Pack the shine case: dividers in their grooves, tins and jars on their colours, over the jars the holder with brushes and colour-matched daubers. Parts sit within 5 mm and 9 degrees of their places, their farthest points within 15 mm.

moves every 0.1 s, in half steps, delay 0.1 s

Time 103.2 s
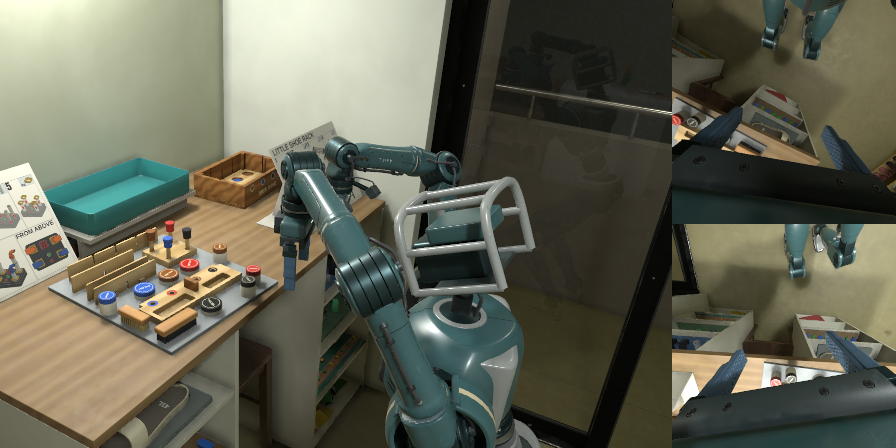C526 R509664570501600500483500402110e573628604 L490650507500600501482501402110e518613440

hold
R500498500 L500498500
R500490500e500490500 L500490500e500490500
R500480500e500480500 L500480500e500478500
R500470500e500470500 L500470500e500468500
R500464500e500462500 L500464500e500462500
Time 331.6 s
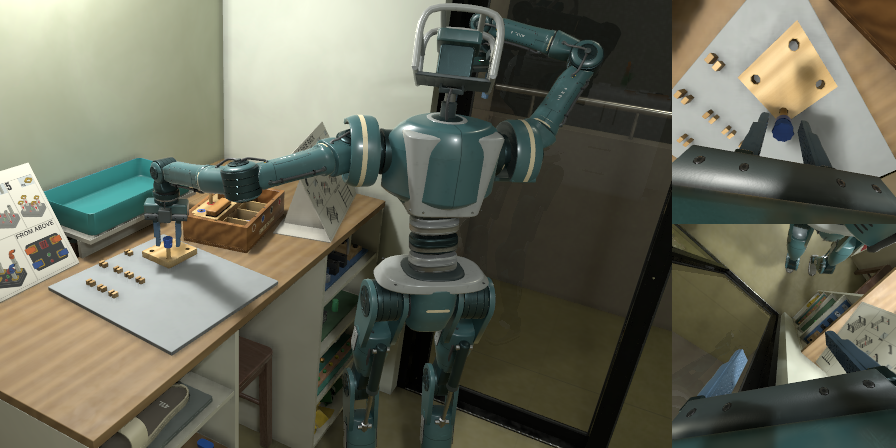C526 R606603698500600499412499453110e671562662 L397699620499600500599501510042e453630572

L500502500500500500460
L500500500500500500460
hold
L500500500
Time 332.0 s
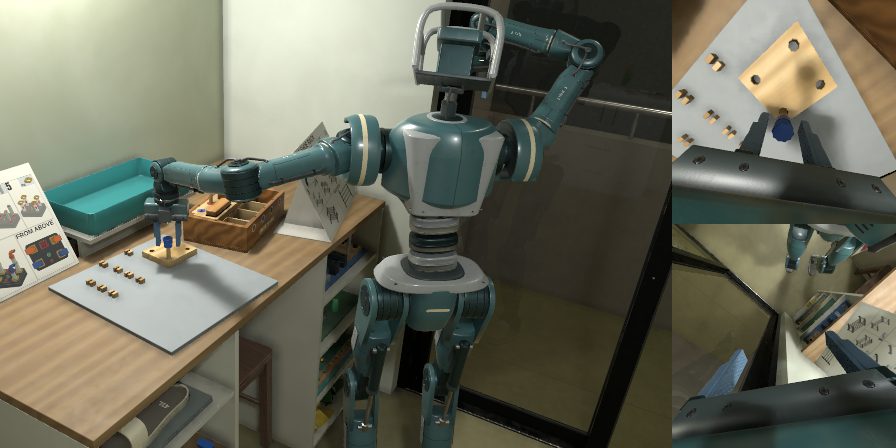C526 R607604698500600499412499453110e671562662 L397700620499600500599500510042e453630572

hold
L500500500500500500467
hold
hold
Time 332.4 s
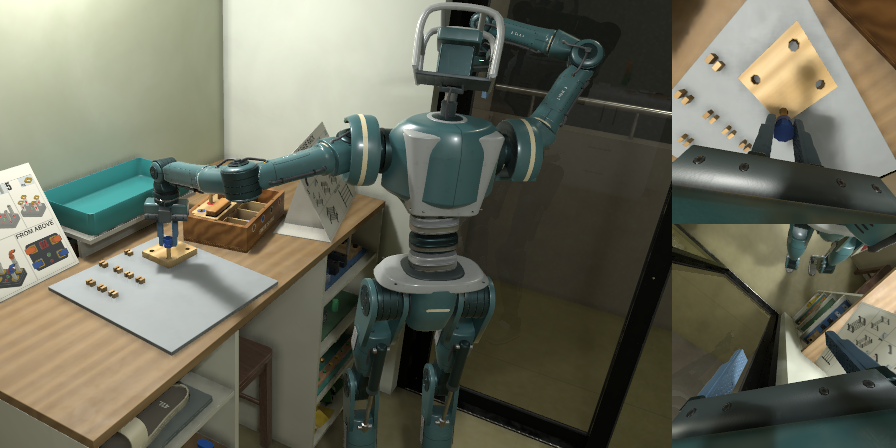C526 R607604698500600499412499453110e671562662 L397700620500600500599500510024e453630572

hold
L500486500
L500470500
L501456504500498500500
L504444516500494500500
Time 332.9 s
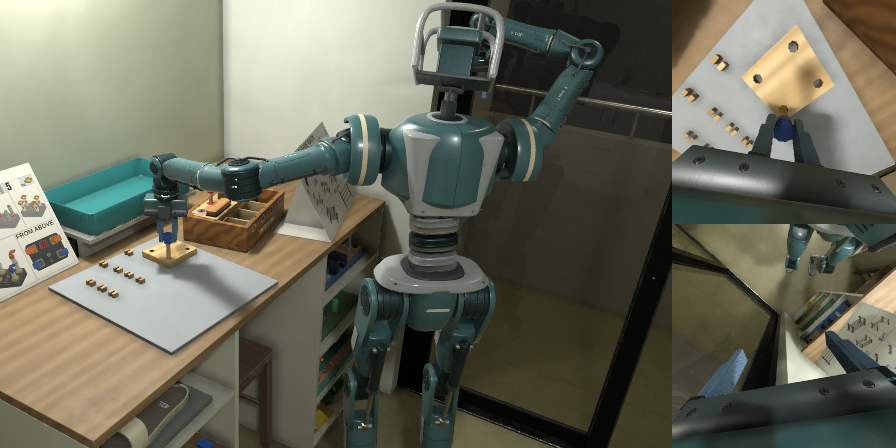C526 R607604698500600499412499453110e671562662 L397694620499600500599501511024e454629571

L509438543500484500500e489496515
L518438570500474500500
L523444590500468500500
L525454599500466500500
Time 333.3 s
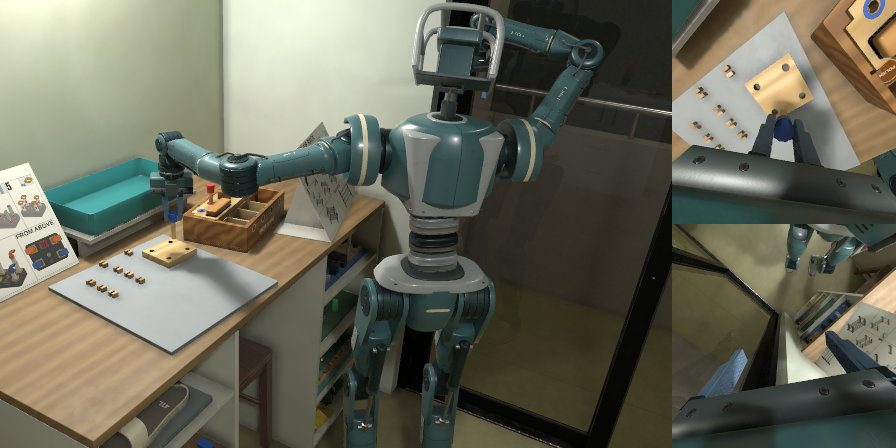C526 R607604698500600499412499453110e671562662 L400681633499600500596501527024e450627577

L525464605500464500500
L526472606500462500500
L526480606501462499500
L526488603501462499500
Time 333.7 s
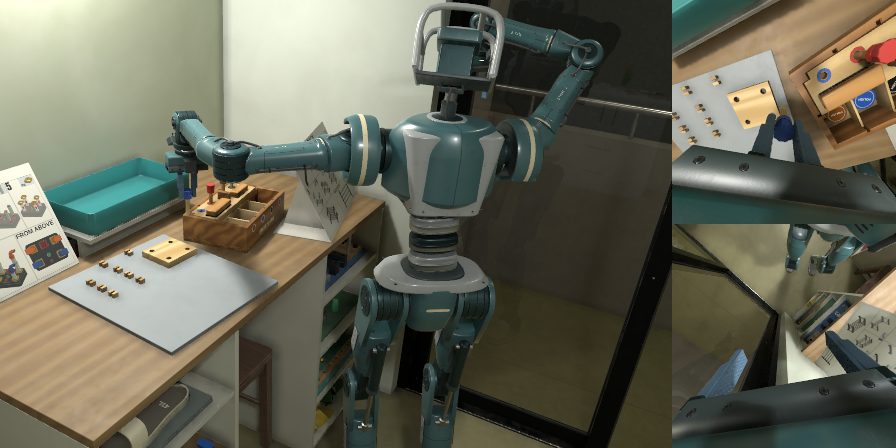C526 R607604698500600499412499453110e671562662 L405675655500600500585500552024e444624591

L523502590501466501500
L516516572501474501500
L511522544501484499500
L505522520501492499500
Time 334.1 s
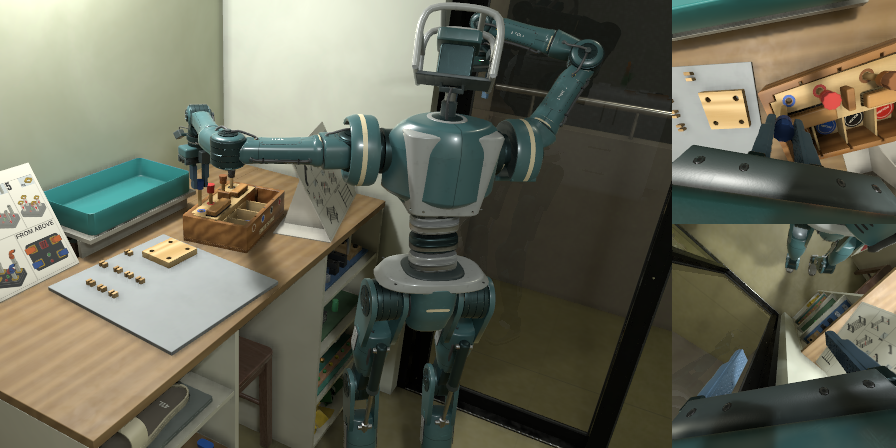C526 R607604698500600499412499453110e671562662 L409677671500600500574500568024e441622603

L501514504
hold
hold
hold
L499504499
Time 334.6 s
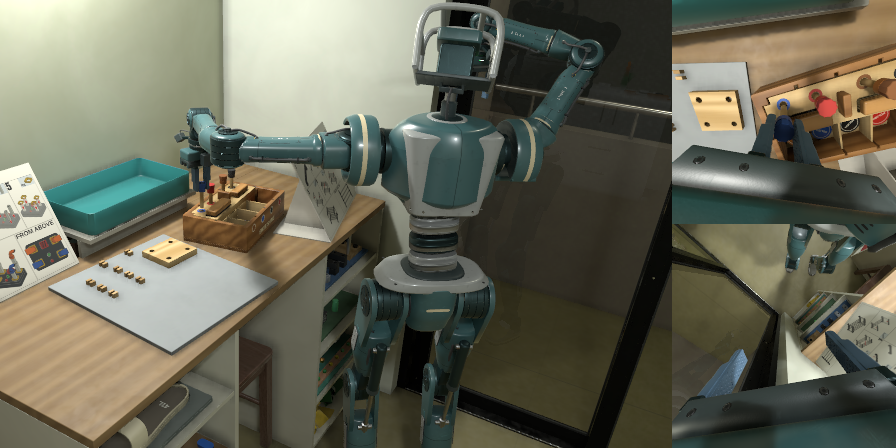C526 R607604698500600499412499453110e671562662 L410679672500600500573500569024e441622603

L499508499
L499510499
L500510500
L500512500
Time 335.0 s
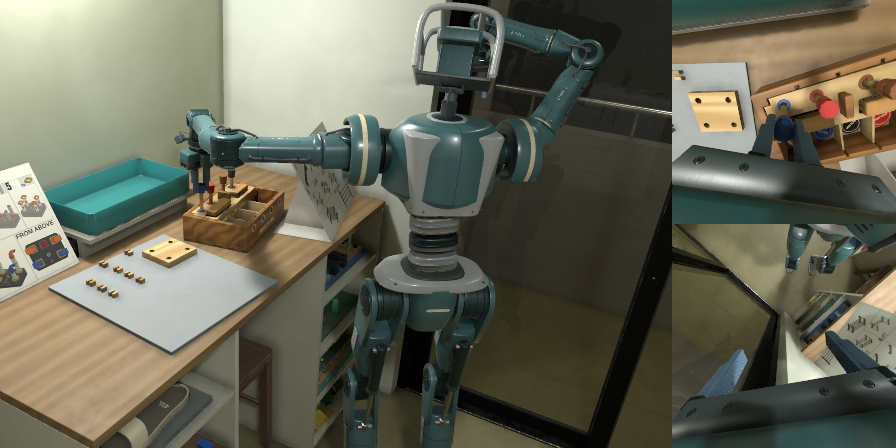C526 R607604698500600499412499453110e671562662 L409680672500600500573500569024e441622603

L500512500
L500514500
L500514500
L500510500
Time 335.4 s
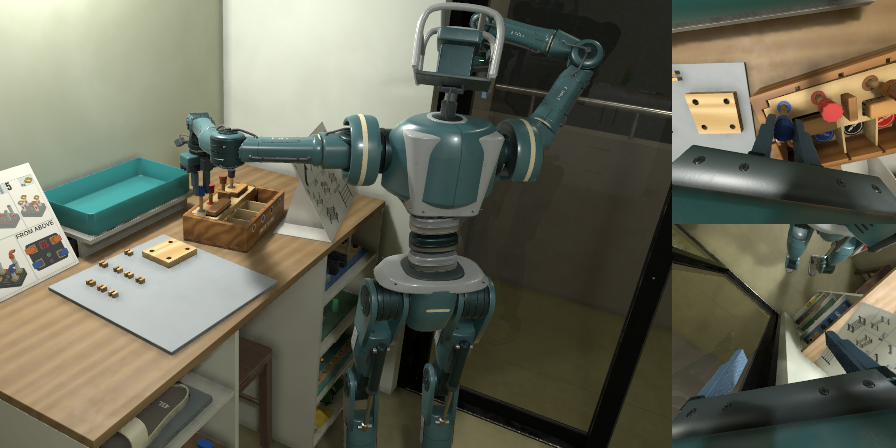C526 R607604698500600499412499453110e671562662 L409683672500600500573500569024e441622603

hold
hold
hold
L500504500
L500510500
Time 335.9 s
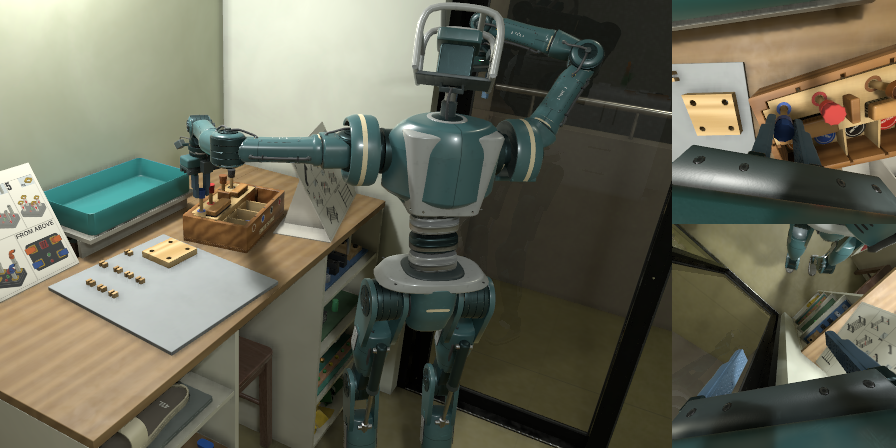C526 R607604698500600499412499453110e671562662 L409684672500600500573500569024e441622603

L500512500
L500510500499500499512
hold
L501504499500500500500
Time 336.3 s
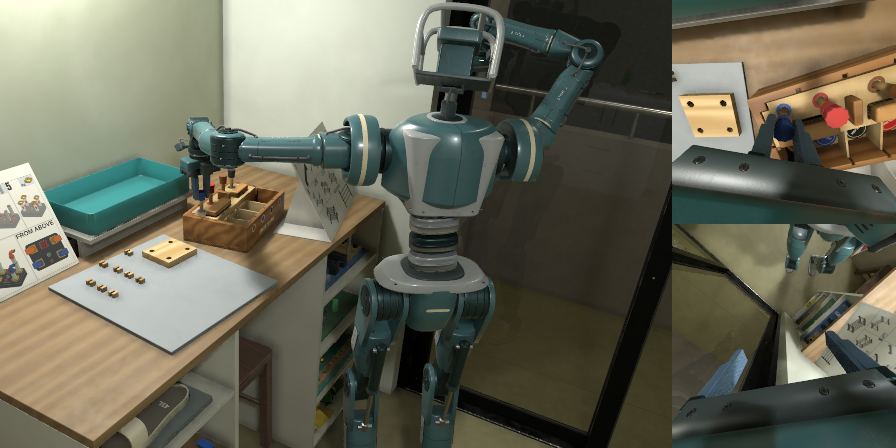C526 R607604698500600499412499453110e671562662 L409686672501600500573500568030e441622604

hold
L499498499
L500488500
L500474500
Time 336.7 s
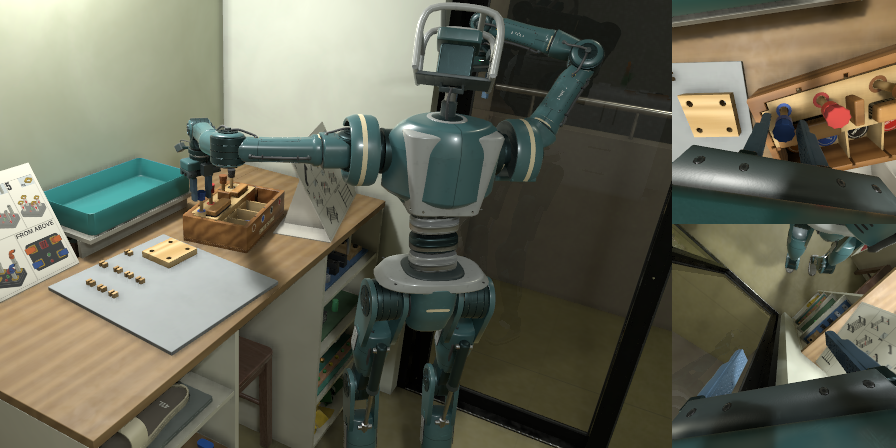C526 R607604698500600499412499453110e671562662 L409686671500600500573500569036e441622604

L501456499500498500500
L509444495501494501500
Re499500501 L526452484504486504500e507510464
L541470471507478507504
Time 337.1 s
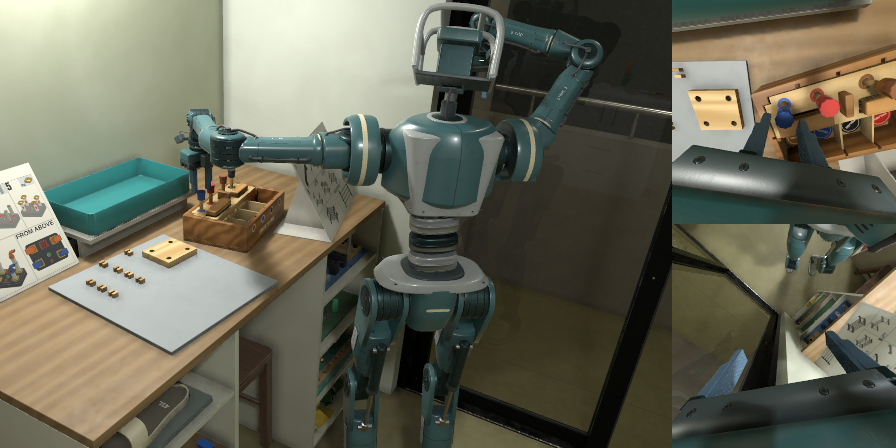C526 R606604698500600499412499453110e671562662 L411676671499600501571500571036e442622600

L551492464508472509500
L556508460508468509500
L558518460508468509500
L559526457507468510500
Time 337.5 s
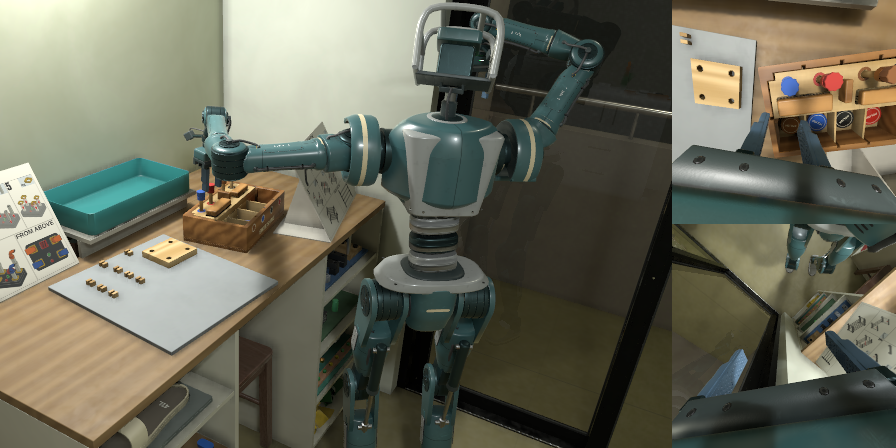C526 R606604698500600499412499453110e671563662 L422675663492599506554500584040e446625585

L557536459505468509500
L554544461505470509500e525508453
L544548468502476509500e519506467
L531546477503482506500e512502481
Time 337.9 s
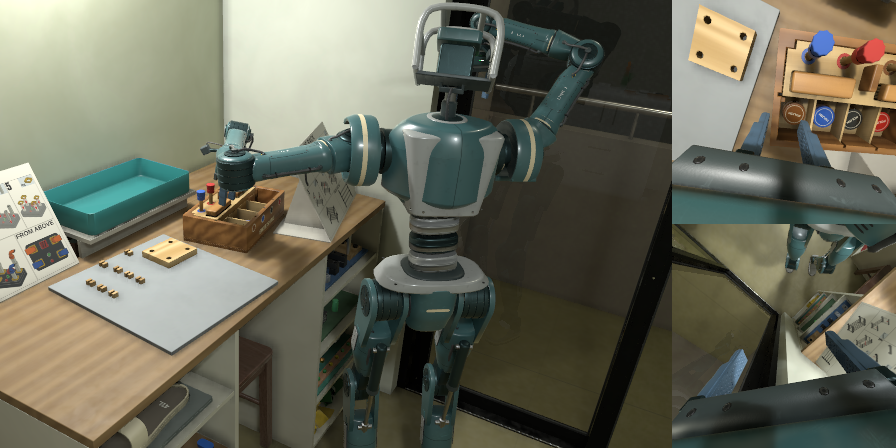C526 R607604698500600499412499453110e671563662 L433683654482598507534500594040e451627575

L518538487e508502488
L507526493500496500500
L501512499
hold
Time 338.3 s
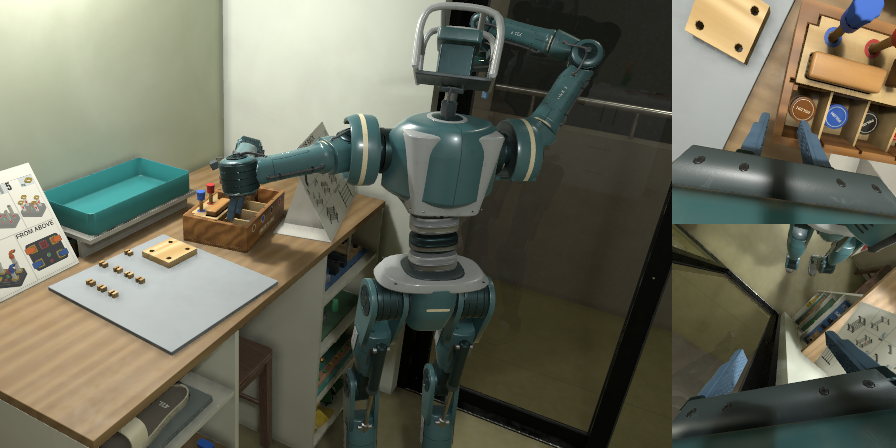C526 R606604698500600499412499453110e671562662 L437690652480598506528500596040e452627574

hold
L500500500
L500502500
L499514499
L499530499
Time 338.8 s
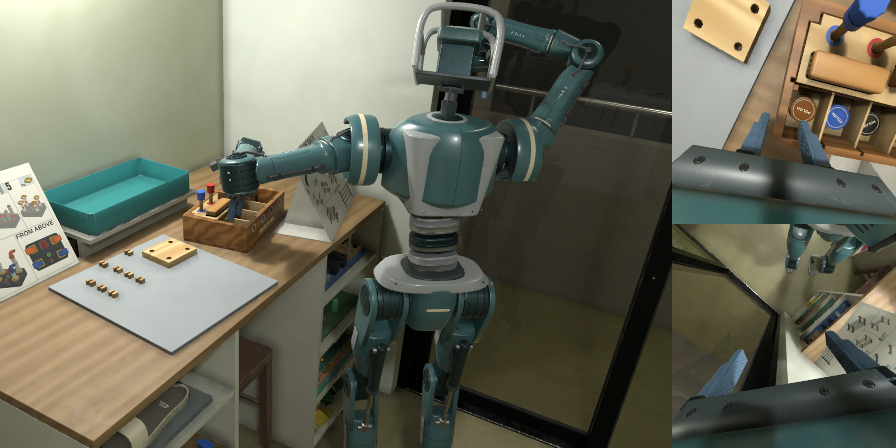C526 R607604698500600499412499453110e671562662 L436692652480598506528500596040e452627574

L499546499
L500556500
L500548500
L500532500
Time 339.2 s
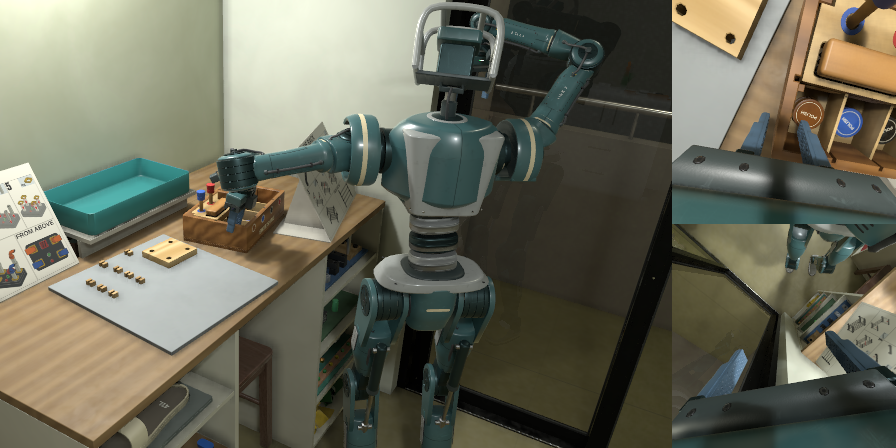C526 R606604698500600499412499453110e671562662 L436702652480598506528500596040e450626577

L500516500
hold
hold
L500498500500500500460
hold
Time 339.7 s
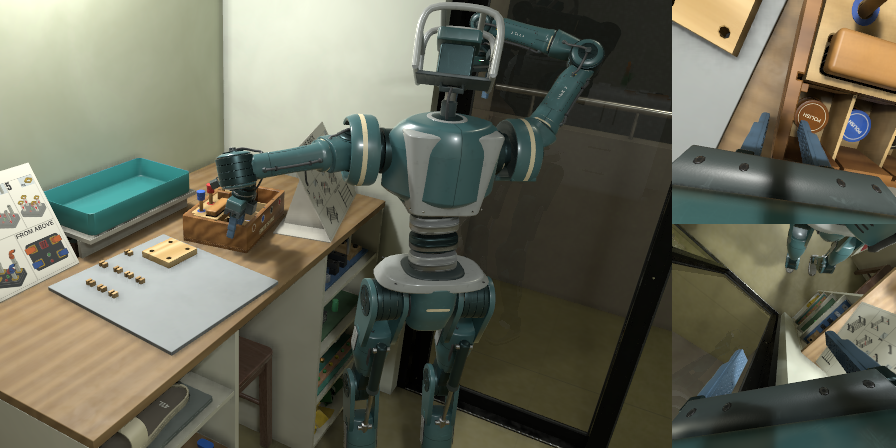C526 R607604698500600499412499453110e671562662 L436704652480598506528500596040e450626577

L500500500
hold
hold
hold
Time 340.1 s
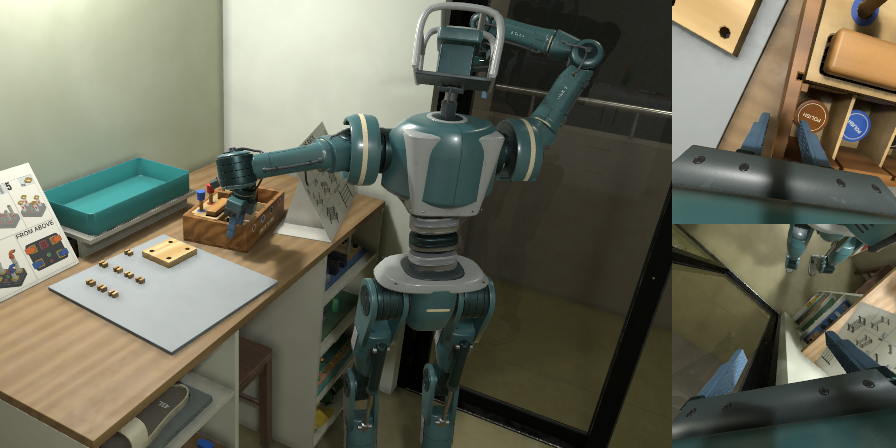C526 R607604698500600499412499453110e671562662 L436704652480598506528500596032e450626577

hold
hold
hold
hold
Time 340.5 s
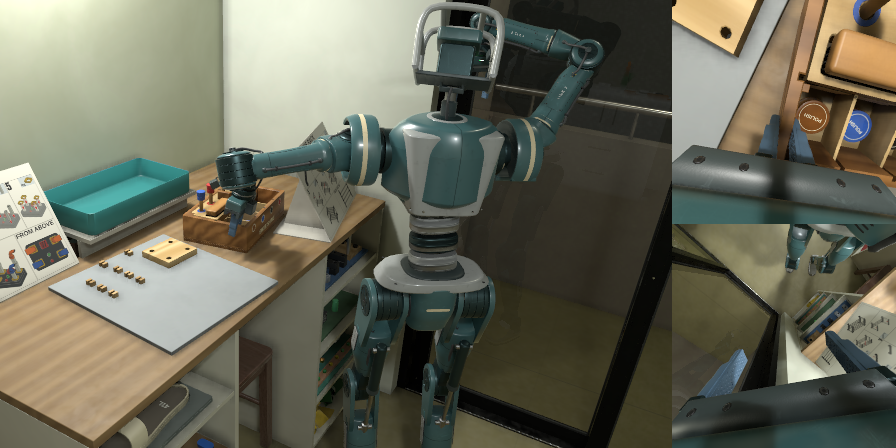C526 R606604698500600499412499453110e671562662 L436704651480598506528500596014e450626577

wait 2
L495500507500502500500
L487500512500506500500e497508506
L473500524500512500500
L461500538500516500500
L458500549501518501500
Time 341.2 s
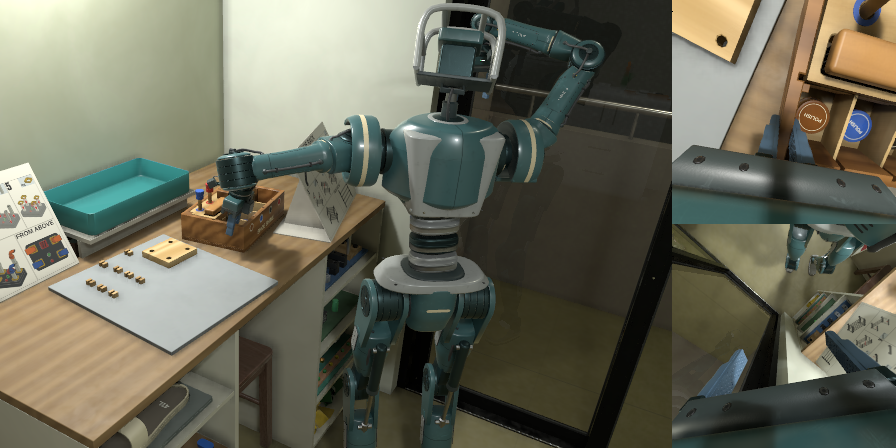C526 R607603698499600500412499453110e671563662 L432704654481598507533500594014e449626580

L458500557501520501500
L459500565501520501500
L466500569501520501500
L477500573503516503500
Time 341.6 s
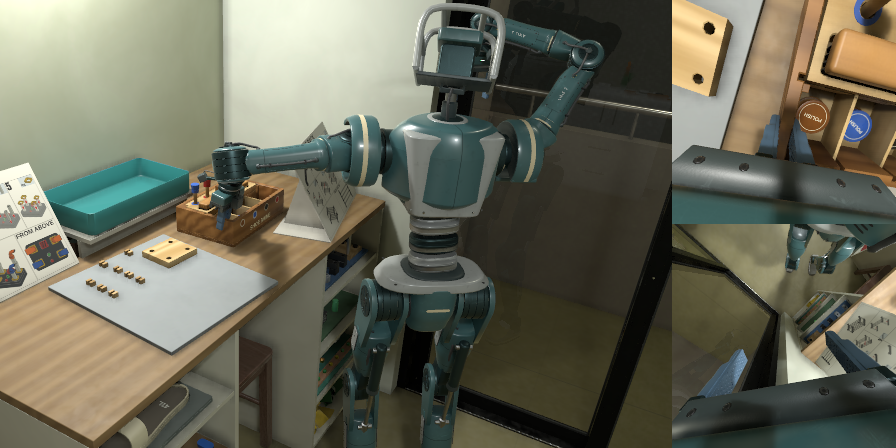C526 R607603698500600500412499453110e671563662 L424704663482598508543500590014e444625589

L486502577503512503500
L499502579
L508502580
L518502576503500503500
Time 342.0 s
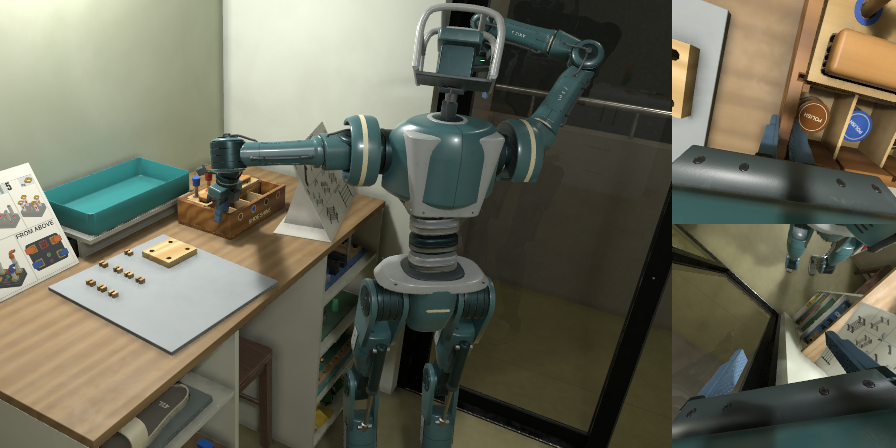C526 R607603697500600500412499453110e671563662 L423704676483598509546500589014e441624602

L525502575503496503500
L531502572503492503500
L535502571503490503500
L538502568503486503500
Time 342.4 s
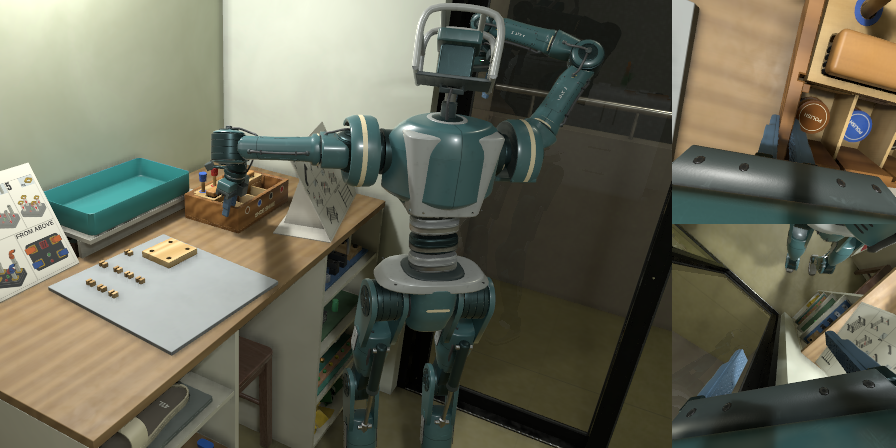C526 R607603697500600500412499453110e671563662 L428704688482598508541500591014e440623614

Re501500501 L539502567503484503500e504488572
L539502567501484501500
L538502568501482501500
L534502570501482501500
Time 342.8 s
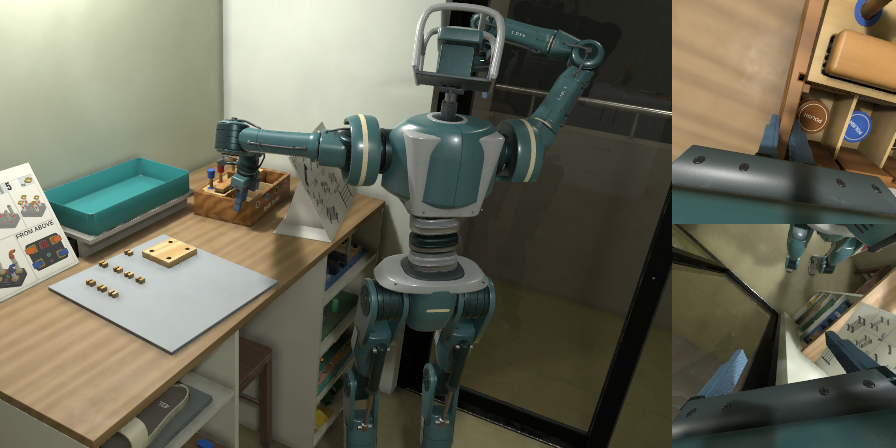C526 R607603697500600500412499453110e671563662 L436704699481598506531500595014e441621627

L528502569501484501500
L519504572501486501500
L509504573501490501500
L497504573501496501500
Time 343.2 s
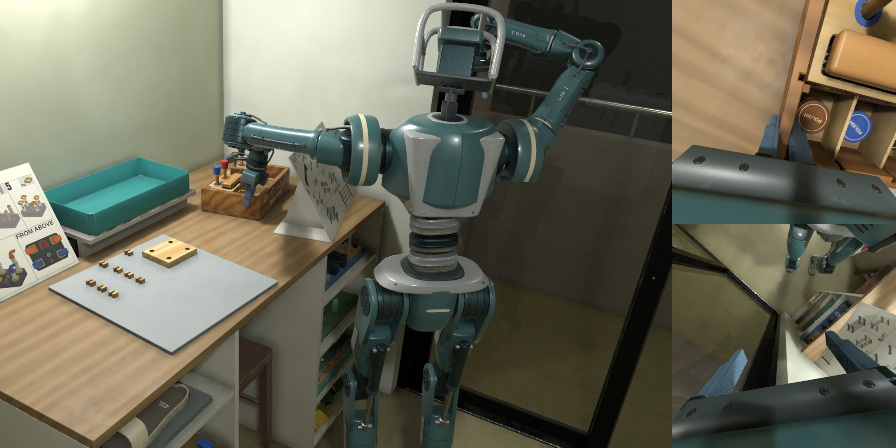C526 R607603697500600500412499453110e671563662 L440704711480598504522500598014e444621640

L481504571501502501500
L466504566500510503500
L456504562500516503500
L453504556501518504500
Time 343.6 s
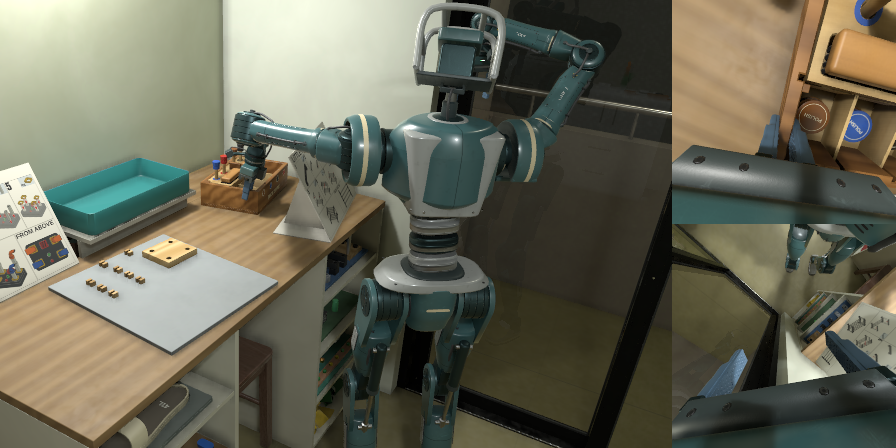C526 R607603697499600500412499453110e671563662 L435704722481598505527500596014e449623650

L454504550501520504500
L458504543501518504500
L466504537501516504500
L475504529501512504500
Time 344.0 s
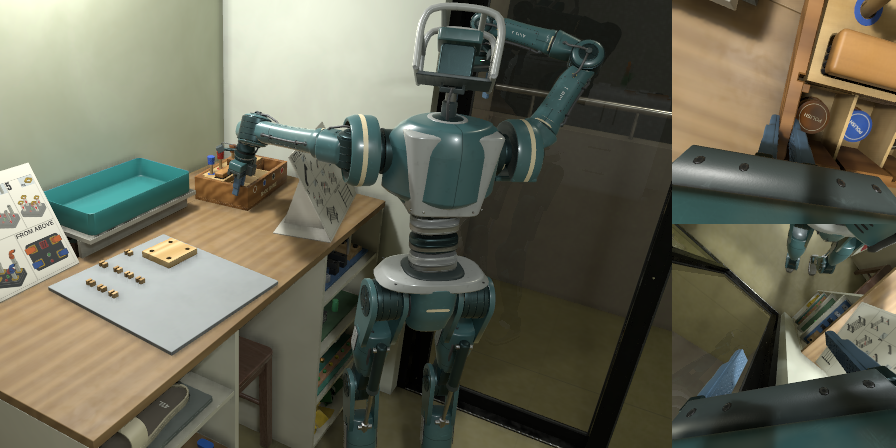C526 R607603698500600500412499453110e671563662 L426704729482598508538500592014e452626656

L486504521501508504500
L494504517
hold
hold
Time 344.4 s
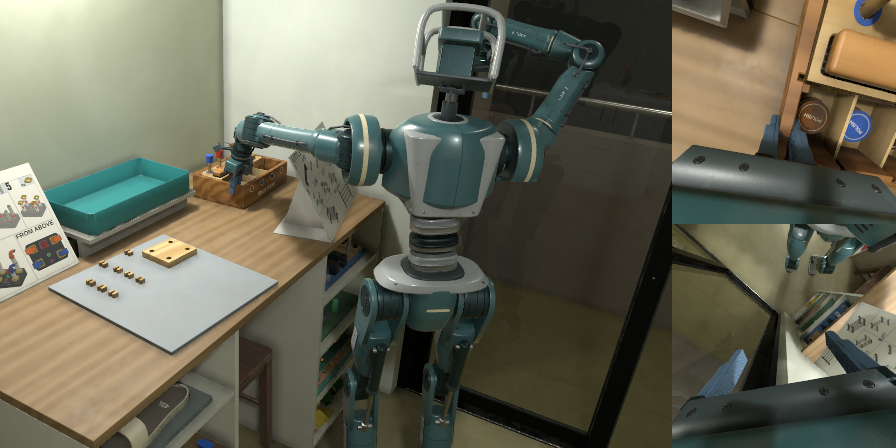C526 R607603697499600500412499453110e671563662 L425704730482598508540500592014e453626657

hold
L497504514500504503518
hold
L497504508
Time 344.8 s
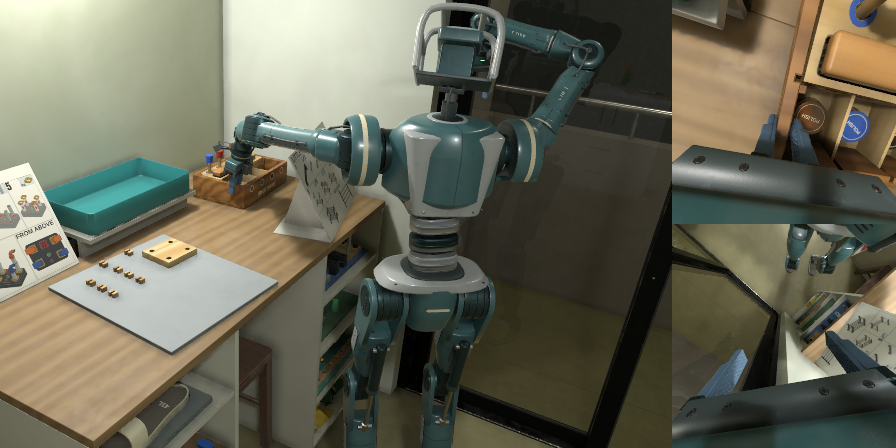C526 R607604698500600499412499453110e671563662 L425704732482598508541500591029e454627658

hold
L499490499501502501500
L500480500
L501458499
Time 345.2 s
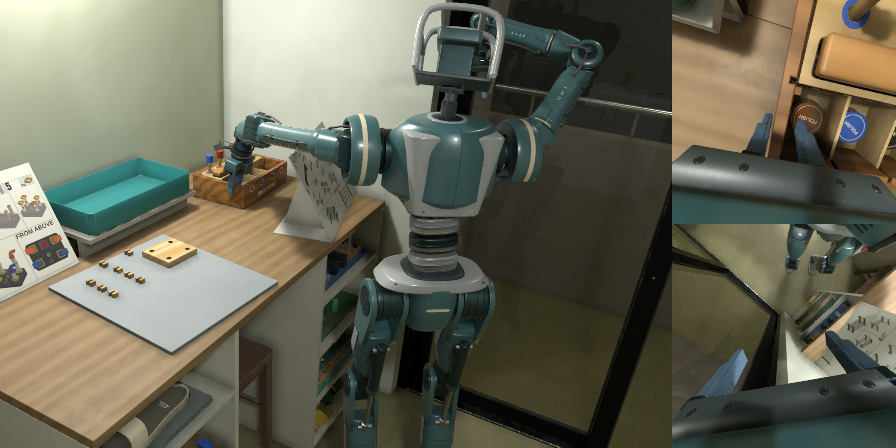C526 R607604698500600499412499453110e671563662 L424702732481598509542500591032e453626658

L504432496
L512412484499500499500
L526408466497500497500e475450452
L538412452497498494500
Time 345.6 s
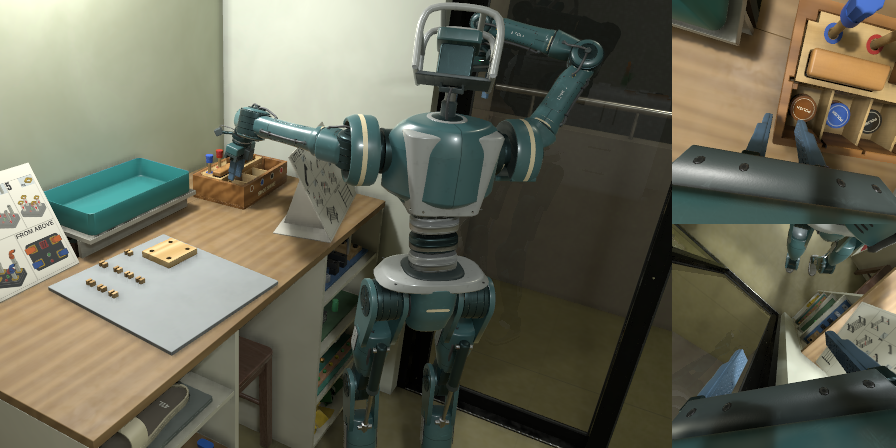C526 R607604698500600499412499453110e671563662 L427685728482598509542500591032e449617651

L545416445496498493500
L547418441496500493500
L548420440495500491500
L551422437495500491500
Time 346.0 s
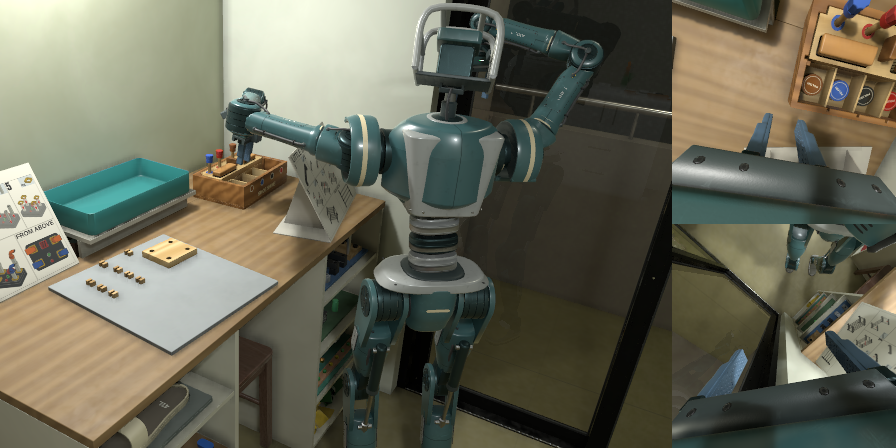C526 R607604698500600499412499453110e671563662 L437667716487599506542500591032e444612638

L553424436495500491500
L553426436495500491540
L554426435495500491540
L556430433495500491540
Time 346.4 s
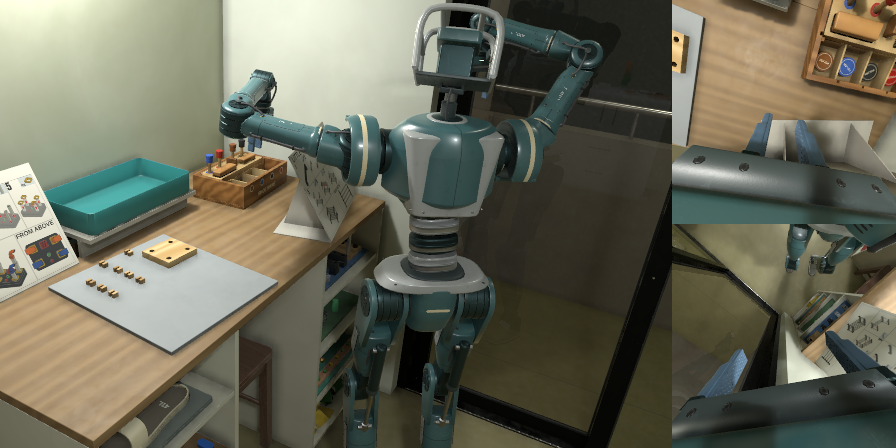C526 R606604698500600499412499453110e671563662 L448651702492600504542500591042e442611627

L556434430495498491540
L553444433495498491539
L548460440495500491500
L538480455496500493500
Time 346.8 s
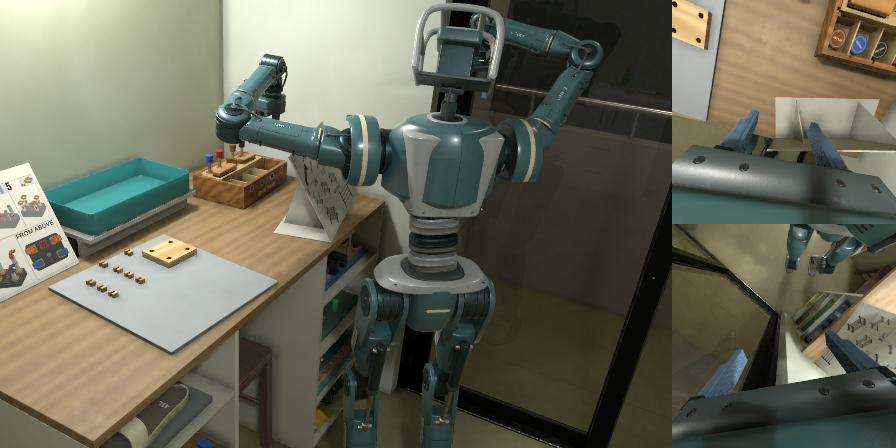C526 R607604698500600499412499453110e671563662 L459640689497600501542500591078e441611620

L524500473
L512510486
L504508496
hold
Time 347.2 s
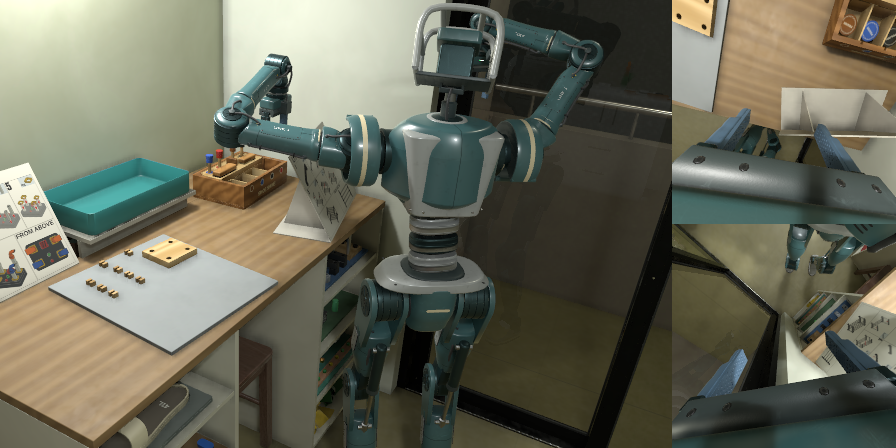C526 R606604698500600499412499453110e671563662 L462640685499600500541500591090e441613618

hold
hold
hold
hold
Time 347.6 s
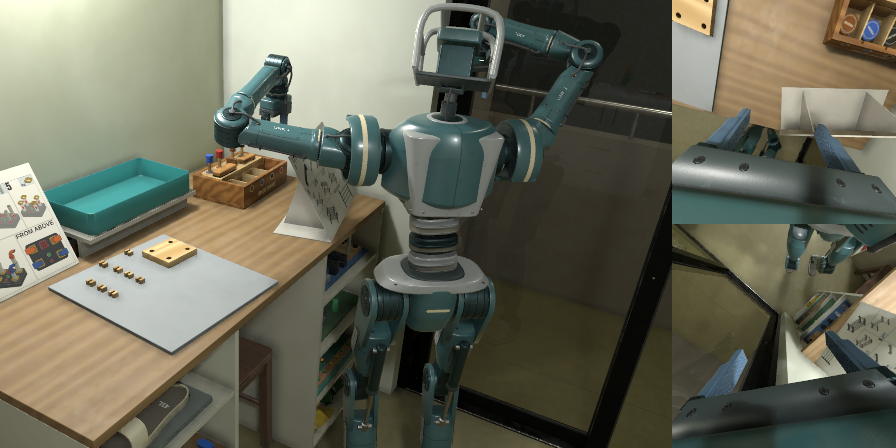C526 R607604698500600499412499453110e671563662 L462640685499600500541500591090e441613618

hold
hold
hold
hold
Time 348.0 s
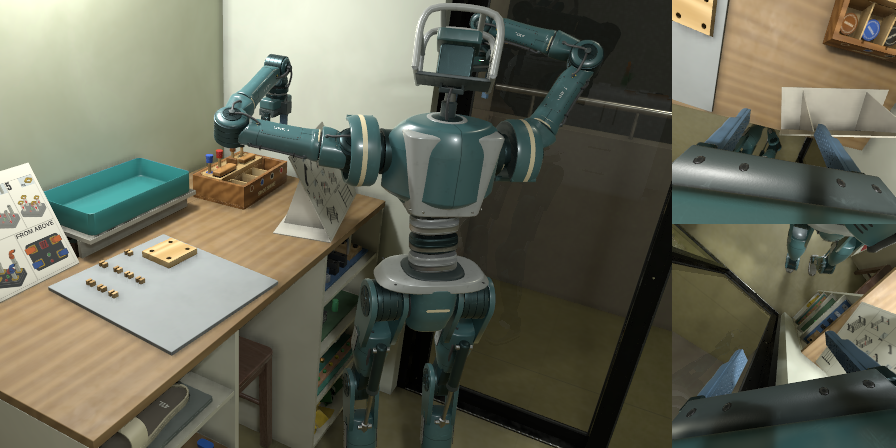C526 R607604698500600499412499453110e671563662 L462640685499600500541500591090e441613618

done
